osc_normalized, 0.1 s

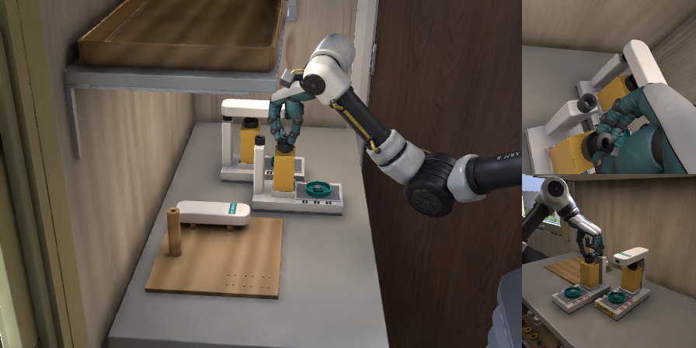R 565 -466 165, 0 1 -100, 78 -62 0, 16, tips 14 29 124, 24 60 125, 6 60 125, -10 40 62, -21 40 56. Base. Camera 407 745 715, 15 -87 -47, -98 -18 2

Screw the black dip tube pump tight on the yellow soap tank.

[0.000, 0.000, 0.000, 0.002, -0.009, -0.339, 0.97, 0.000, 0.000, 0.000, 0.000, 0.000, 0.000, 0.000, 0.000, 0.000, 0.001, -0.001, -0.016, 0.000, 0.000, 0.000, 0.000, 0.000, 0.000]
